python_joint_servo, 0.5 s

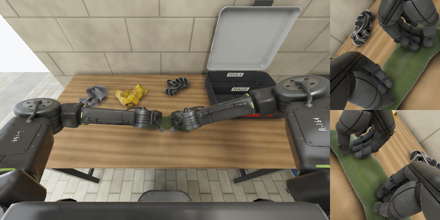R joints 88 31 -123 114 28 -52 91, 470 -54 42, 0 0 -100, 93 38 0, 8, tips 13 29 104, 17 50 106, 3 50 105, -11 51 102, -23 52 92. L joints 73 34 -105 112 29 -60 77, 473 39 42, 0 0 -100, -93 37 0, 8, tips 12 -29 104, 17 -50 105, 4 -49 105, -10 -50 102, -23 -52 92. Torso joints 759. Base. Head 0 52. Camera 129 0 602, 61 0 -79, 0 -100 0
right.servo_j([1.535, 0.545, -2.150, 1.985, 0.496, -0.908, 1.594])
right.gripper.move(0.008)
right.move_thumb(0.013, 0.029, 0.104)
right.move_index(0.017, 0.050, 0.106)
right.move_middle(0.003, 0.050, 0.105)
right.move_ring(-0.011, 0.051, 0.102)
right.move_little(-0.023, 0.052, 0.092)
left.servo_j([1.271, 0.592, -1.829, 1.957, 0.502, -1.047, 1.351])
left.gripper.move(0.008)
left.move_thumb(0.012, -0.029, 0.104)
left.move_index(0.017, -0.050, 0.105)
left.move_middle(0.004, -0.049, 0.105)
left.move_ring(-0.010, -0.050, 0.102)
left.move_little(-0.023, -0.052, 0.092)
torso.move(0.759)
base.move(0.000, 0.000, 0.000)
head.move(0.000, 0.907)

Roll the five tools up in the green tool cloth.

right.servo_j([1.529, 0.544, -2.151, 1.981, 0.490, -0.906, 1.595])
right.move_middle(0.003, 0.049, 0.105)
left.servo_j([1.265, 0.591, -1.830, 1.952, 0.496, -1.044, 1.351])
left.move_middle(0.004, -0.050, 0.105)
